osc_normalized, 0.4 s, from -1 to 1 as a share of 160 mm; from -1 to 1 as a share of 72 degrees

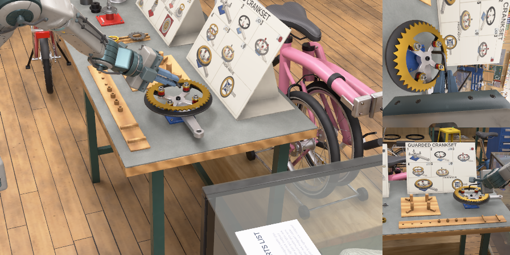R 661 -88 137, 85 -9 -52, 52 -5 85, 5. Base. Camera -39 -1473 985, 40 74 -54, 88 -47 1

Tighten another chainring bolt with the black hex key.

[-0.047, 0.080, -0.029, -0.002, 0.000, 0.072, 1.00, 0.000, 0.000, 0.000]
